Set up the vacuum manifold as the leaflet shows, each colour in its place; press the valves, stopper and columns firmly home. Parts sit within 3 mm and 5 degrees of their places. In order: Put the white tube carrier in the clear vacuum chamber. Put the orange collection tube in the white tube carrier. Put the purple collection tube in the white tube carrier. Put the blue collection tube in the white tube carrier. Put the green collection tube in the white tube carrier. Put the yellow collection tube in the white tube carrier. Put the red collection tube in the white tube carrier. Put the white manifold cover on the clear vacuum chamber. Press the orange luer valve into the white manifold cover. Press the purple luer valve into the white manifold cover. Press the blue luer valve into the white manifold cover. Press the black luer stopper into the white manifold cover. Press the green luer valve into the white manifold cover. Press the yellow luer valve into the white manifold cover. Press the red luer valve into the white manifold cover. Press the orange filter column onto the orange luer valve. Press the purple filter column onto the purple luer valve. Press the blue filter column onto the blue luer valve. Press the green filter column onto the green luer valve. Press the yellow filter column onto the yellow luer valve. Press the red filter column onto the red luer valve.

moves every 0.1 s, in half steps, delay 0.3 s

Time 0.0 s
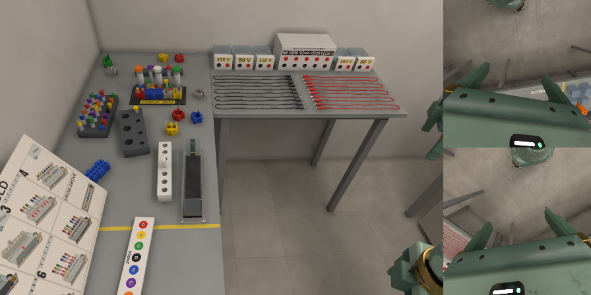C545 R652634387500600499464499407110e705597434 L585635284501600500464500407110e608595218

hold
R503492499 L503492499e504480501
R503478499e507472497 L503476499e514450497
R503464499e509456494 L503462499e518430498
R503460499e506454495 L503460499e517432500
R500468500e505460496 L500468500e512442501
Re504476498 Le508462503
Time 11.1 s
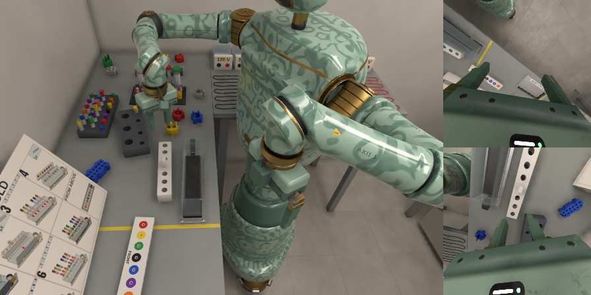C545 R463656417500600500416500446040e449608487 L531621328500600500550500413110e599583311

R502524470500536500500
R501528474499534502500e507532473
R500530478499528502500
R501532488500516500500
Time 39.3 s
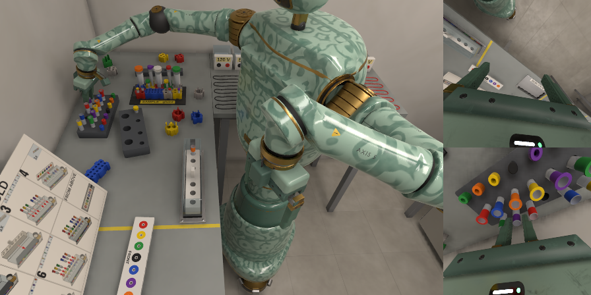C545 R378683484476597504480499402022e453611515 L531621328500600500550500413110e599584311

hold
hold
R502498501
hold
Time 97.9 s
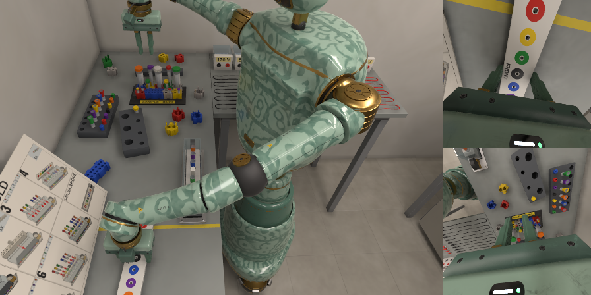C545 R447620470500600499400500493022e465591536 L455698330500600501600500501058e522620344

L500476500
L500452500e506460480
L502424501
L502404501
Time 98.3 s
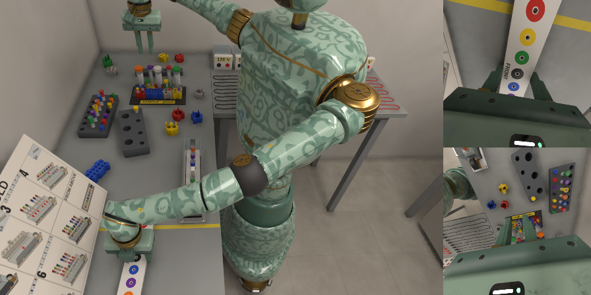C545 R447620470500600499400500493022e465591536 L455697330500600501600500501058e523619343

L502392501
L504390505
L507394515500502500500
L510410524500512500500
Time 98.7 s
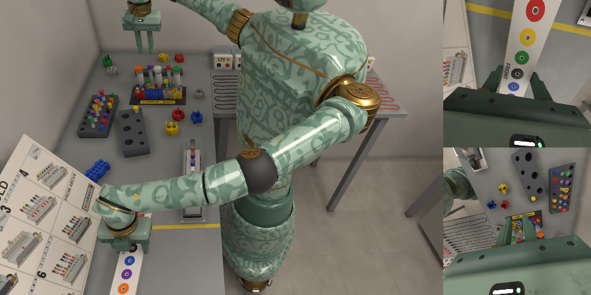C545 R447620470500600499400500493022e465591536 L455678330500600501600500501058e525606337

L511444527500534500500e510462492
L509472526500552500500
L509486526500558500500
L509490528500558500500
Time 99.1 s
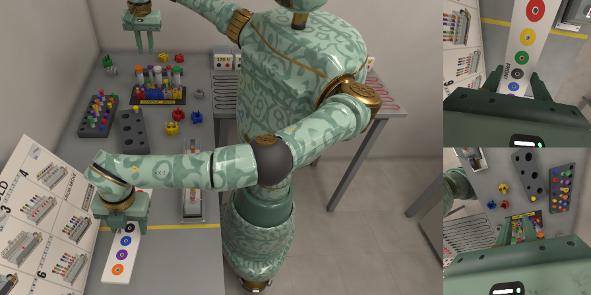C545 R447620470500600499400500493022e465590536 L457661334499600501599501489058e529595334

L512492532500558500500
L512496535500558500500
L514498536500558500500
L514500536500558500500
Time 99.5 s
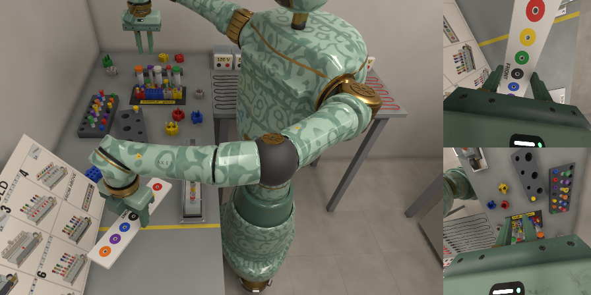C545 R447620470501600499400500493022e465590536 L458658340499600501585501448058e530595332

L514500536500558500500
L514500536500558500500
L513498538500556500500
L513500538500556500500
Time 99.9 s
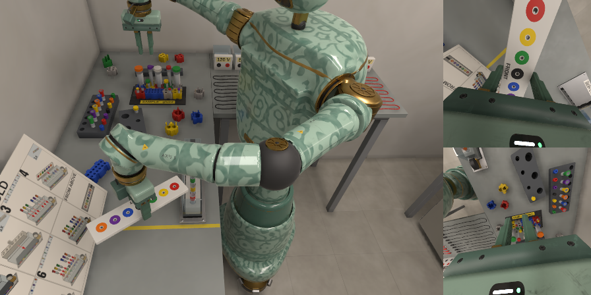C545 R447620470500600499400500493022e465590536 L461659347499600501555501417058e531596331

L513500538500558500500
L514500536500558500500
L514500536500558500500
L514498536500558500500
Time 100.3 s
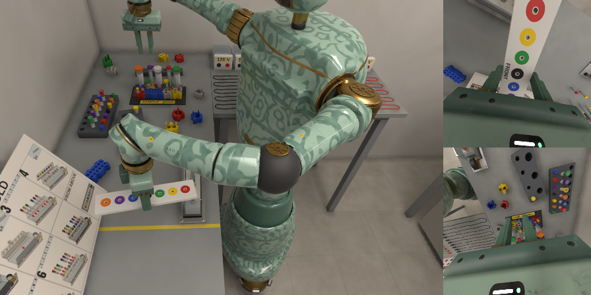C545 R447620470500600499400500493022e465590536 L463659355500600501515501401058e531598330

L513498538500556500500
L514500539500558500500
L514500536498558499500
L514500536500556500500
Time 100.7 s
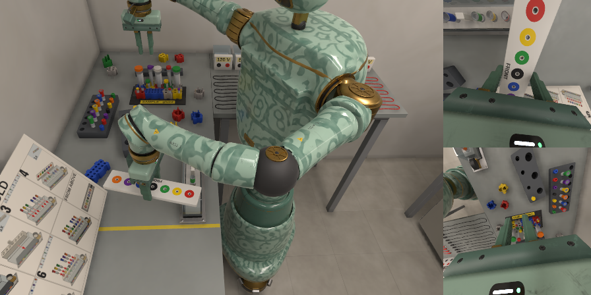C545 R447620470500600499400500493022e465590536 L466659363500600501472501404058e531601331

L514500536500556500500
L514500536500558500500
L511498537500558500500
L513500538500558500500
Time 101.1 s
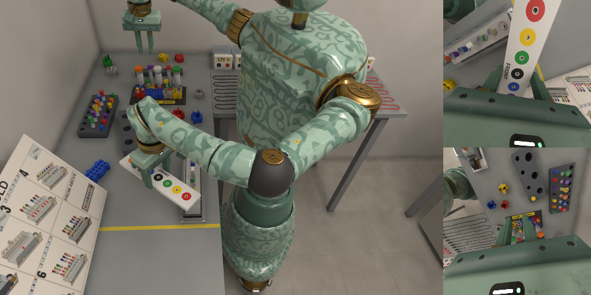C545 R447620470500600499400500493022e465590536 L468660371500600501434501425058e530604332

L514500536500556500500
L514500536500556500500
L513500534500552500500
L511498527500544500500
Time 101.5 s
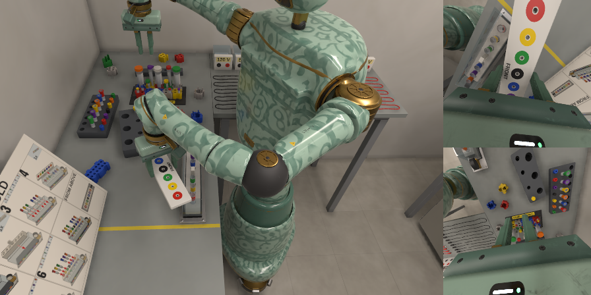C545 R447620470500600499400500493022e465590536 L471660379500600501409501459058e528606334

L506498519500532500500
L504498512500518500500
hold
L503498502500502500500
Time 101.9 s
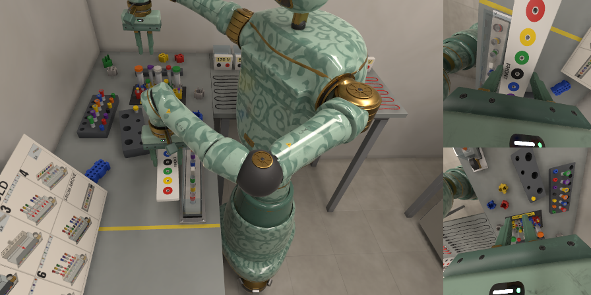C545 R447620470500600499400500493022e465590536 L473660385501600500400501491058e526609336

hold
hold
L500498500
hold
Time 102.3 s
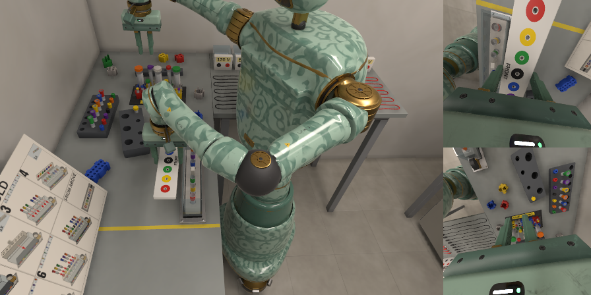C545 R447620470500600499400500493022e465590536 L473660386501600500400501495058e526609337

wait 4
L503498499
hold
hold
hold
L514502507
